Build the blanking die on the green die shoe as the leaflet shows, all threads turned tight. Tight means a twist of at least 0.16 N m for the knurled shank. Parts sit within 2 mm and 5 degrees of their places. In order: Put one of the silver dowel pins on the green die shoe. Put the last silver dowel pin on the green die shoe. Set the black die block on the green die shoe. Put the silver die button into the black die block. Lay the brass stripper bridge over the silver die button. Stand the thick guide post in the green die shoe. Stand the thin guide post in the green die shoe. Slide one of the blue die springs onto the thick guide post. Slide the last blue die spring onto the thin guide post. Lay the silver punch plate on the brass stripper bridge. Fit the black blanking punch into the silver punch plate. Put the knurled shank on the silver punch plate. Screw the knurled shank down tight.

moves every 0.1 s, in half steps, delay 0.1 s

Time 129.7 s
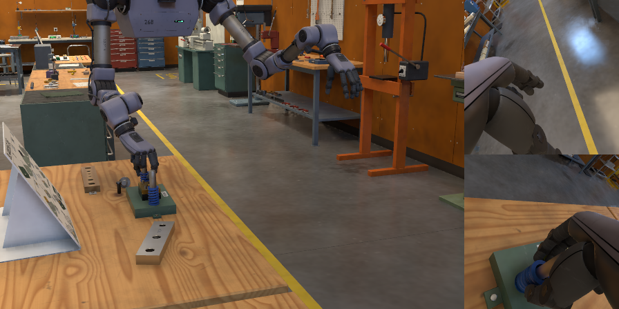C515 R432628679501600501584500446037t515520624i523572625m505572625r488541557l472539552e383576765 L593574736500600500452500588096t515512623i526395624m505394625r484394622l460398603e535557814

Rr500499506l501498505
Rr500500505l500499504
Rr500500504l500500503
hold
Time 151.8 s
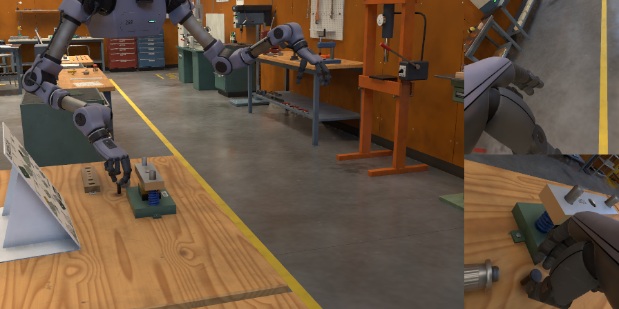C515 R409635688501600500584499446026t515526624i522568625m505568625r489540566l473537560e330564752 L580574815500600500419500559096t515512623i526395624m505394625r484394622l460398603e494557862

hold
R500500500t500501500i500498500m500498500
Rt500504500i500495500m500495500
Rm500495500
Rt500504500i500495500m500495500
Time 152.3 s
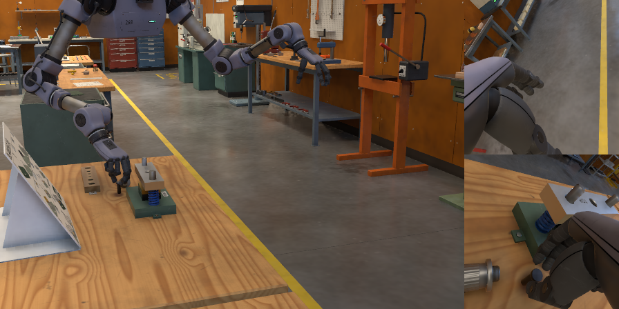C515 R409635688500600499584499446020t515529624i522564625m505563625r489540566l473537559e330564752 L580574815500600500419500559096t515512623i526395624m505394625r484394622l460398603e494557862

Rt500503500i500495500m500495500
Rt500503500i500495500m500495500
Rt500504500i499495500m500495500
Rt500499500i499495500m500494500
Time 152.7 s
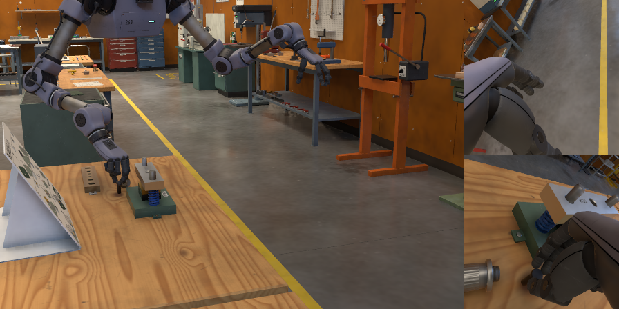C515 R409635688501600499584499446011t515532625i521558626m505558626r489540566l473537559e330564752 L580574815500600500419500559096t515512623i526395624m505394625r484394622l460398603e494557862

Rt500501500i500499500m500499500
Rt500506498i500498499m500498498r500500499l500500499
Rt501512497i500497499m500498498r500500497l500500498
Rt501513496i500495498m500495497l500500497
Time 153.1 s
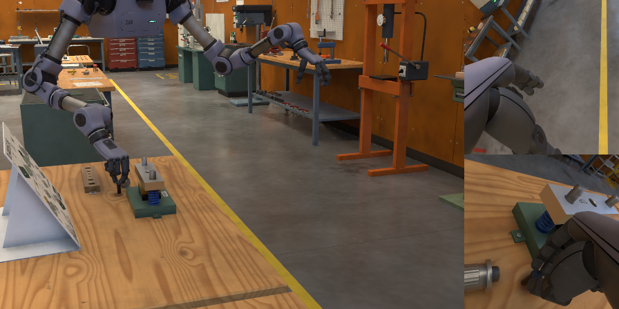C515 R409635688500600499584499446010t515533624i521557626m505557625r489540565l473538559e330564752 L580574815500600500419500559096t515512623i526395624m505394625r484394622l460398603e494557862

R500500500t501510497r500500497
R500490500t500506498i500496498m500496498r500500497l500500498
R500478500t500506499l500500498
R500470500r500501498l500501498
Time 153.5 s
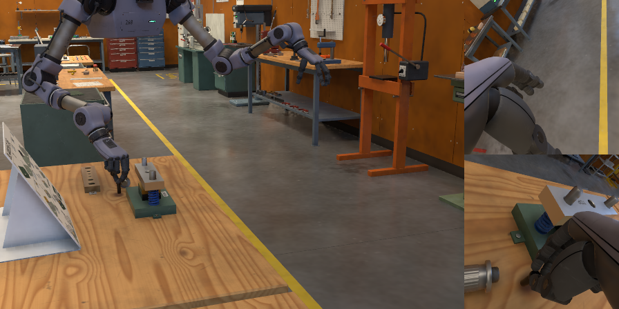C515 R409633688500600499584499446000t515539622i521554624m505554624r489540561l473538556e329563752 L580574815500600500419500559096t515512623i526395624m505394625r484394622l460398603e494557862

R500468500t500502500i500499500m500499500r500501498
R500480500t501503499i500498500m500498500r500501498l500501498
R500492500t500497502i500502502m500500502r500499506l500499505
Rt500499502i500499501m500498502
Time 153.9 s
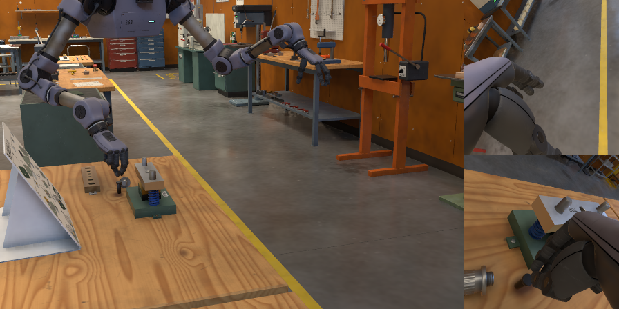C515 R409629688500600499584499446000t516540623i521553625m505552624r489541561l473538555e327561750 L580574815500600500419500559096t515512623i526395624m505394625r484394622l460398603e494557862

Rt499500502i500497501
Rt500504500
Rt500501500i500499500
Rt501506498i500496498m500497498r500500499l500500499
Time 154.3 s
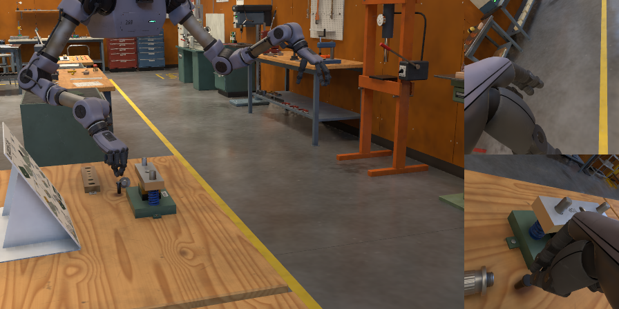C515 R409629688501600499584499446000t515540625i521552626m505551626r489540566l473537559e327561750 L580574815500600500419500559096t515512623i526395624m505394625r484394622l460398603e494557862

R500496500t501507498
R500488500t500499499i500503500m500504500
R500482500502500501500t500488500i501516502m500512501r500500501l500500501
R498492499t500482501i502517501m500516501
R500502500t500485501m500516501
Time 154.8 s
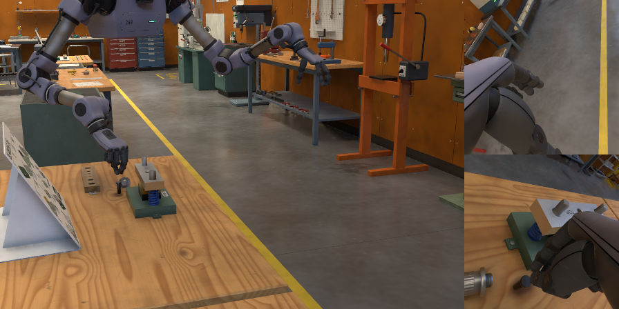C515 R409626688500600500584500446009t515535624i522561626m505557625r489540566l473537559e325560749 L580574815500600500419500559096t515512623i526395624m505394625r484394622l460398603e494557862

Rt500492500i501506499m500510500
hold
hold
hold
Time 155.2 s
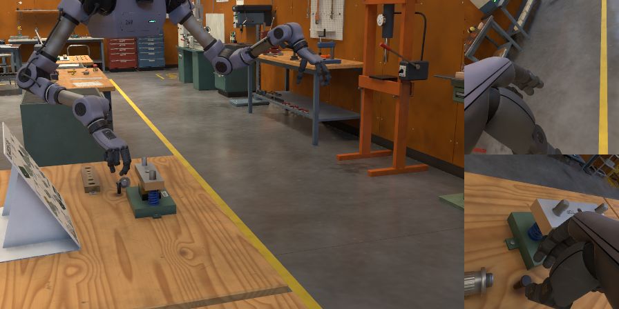C515 R409627688500600500584500446032t515523624i523570626m505570625r489540566l473537559e326560749 L580574815500600500419500559096t515512623i526395624m505394625r484394622l460398603e494557862

hold
hold
R499500502
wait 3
R500514500t500501500i500499500m500499500
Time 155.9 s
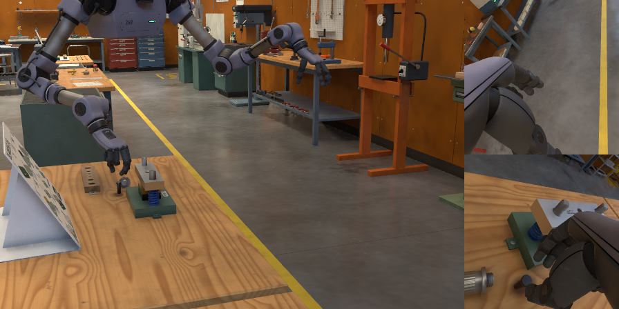C515 R409627688500600500584500446032t515523624i523570626m505570625r489540566l473537559e326560749 L580574815500600500419500559096t515512623i526395624m505394625r484394622l460398603e494557862

R501528498t500502500i500498500m500498500
R503534499t500504499i500497499
R500532500t500508499i500495499m500497499r500500498l500500498
R497526501t500501500i500499500m500499500r500499500l500501500
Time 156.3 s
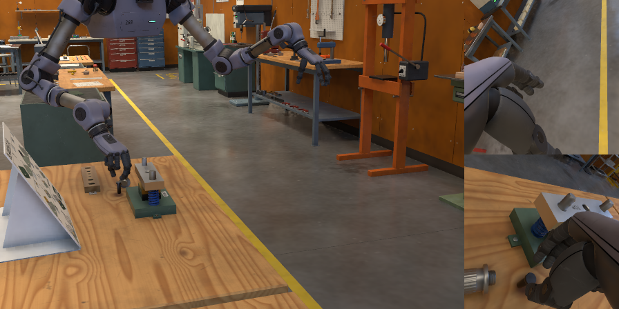C515 R409632688500600500584500446027t515526624i522567625m505568625r489540566l473537559e329563751 L580574815500600500419500559096t515512623i526395624m505394625r484394622l460398603e494557862

R500518500i500501500r500500501l500500501
R500510500497500501500t500496501r500500501l500500501
hold
R499502502500500500500t500499500
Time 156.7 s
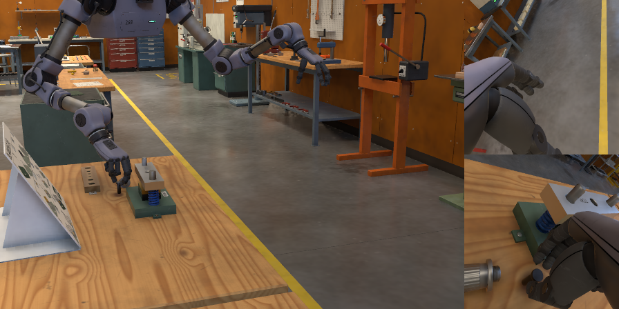C515 R409636688500600499584500446026t515526624i522567625m505568625r489540566l473538560e330564753 L580574815500600500419500559096t515512623i526395624m505394625r484394622l460398603e494557862

Rt500502500m500498500
Rt500506500i500497500m500495500
Rt500505500m500495500
Rt500505500i500497500m500495500
